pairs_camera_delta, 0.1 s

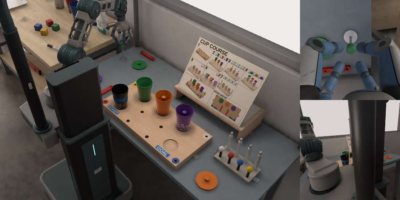R -180 -382 2069, 0 74 68, 17 -67 73, 41, tips 0 -30 157, 31 0 157, 0 30 157, -30 0 157. Base. Camera 1226, 0 -74 -68

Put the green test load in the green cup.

position x=-1 y=+5 z=+5 rotation rx=+0.0 ry=+0.0 rz=-0.1 grip=-4 thumb thumb_x=+0 thumb_y=+4 thumb_z=+0 index index_x=-5 index_y=+0 index_z=+0 middle middle_x=+0 middle_y=-4 middle_z=+0 ring ring_x=+4 ring_y=+0 ring_z=+0 | base forward=+0 left=+0 turn_left=+0.0
